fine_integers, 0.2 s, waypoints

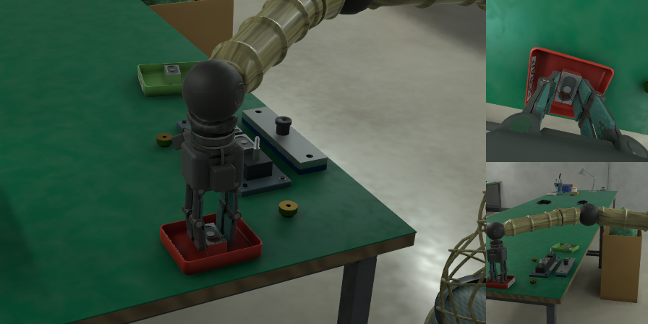R 882 290 35, -1 0 -100, -98 -21 1, 35. Base. Camera 1086 1313 716, -21 -86 -47, -98 21 4
88205,28957,3471,24434,-19702,-164,3535,0,0,0

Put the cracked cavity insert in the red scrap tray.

88221,28996,3290,24444,-19710,-137,4478,8,0,0
